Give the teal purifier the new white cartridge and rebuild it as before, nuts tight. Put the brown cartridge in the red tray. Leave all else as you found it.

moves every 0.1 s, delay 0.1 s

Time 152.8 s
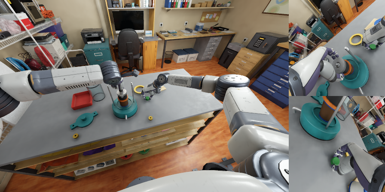C545 R506636382500600500404500529026t515525625i524566626m506566625r490544555l478542550e589563327 L465598360501600499522499402059t515489624i524416625m506415625r490460566l479461559e399541292

R499495500t500490500i500512500m500511500r500499502l500499501 Lt500496500i500505500m500505500
R500491500t500480499i499523499m500522499r500498506l500499503 Lt500496500i500501500m500505500
R500488500t500484500i499518500m500517500r500498504l501498506 Li500501500m500501499
R500488499r500498506l501500505 Lt501488499i499505500m500504499r500500498l500499499
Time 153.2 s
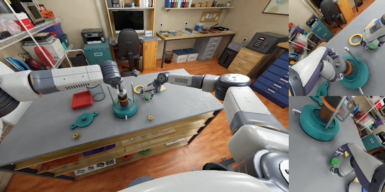C545 R506633382500600500404500530062t515509624i524585625m506585625r490542560l478540553e589562327 L465598360501600500522499402055t515489624i524418625m506418626r490460566l479461559e399541292

R499484499500501500500i500502500r500499505l501499502e501488501 Lt501480497i499510499m500508498r500500497l501500497
R498480499500503500500r500499505l500500502 Lt502478497i499511499m500511498
R498476499500505500500r500500502 Lt501478497i499513499m500512498r500500497l501500497
R498477498499505500500r500500502 Lr500500497
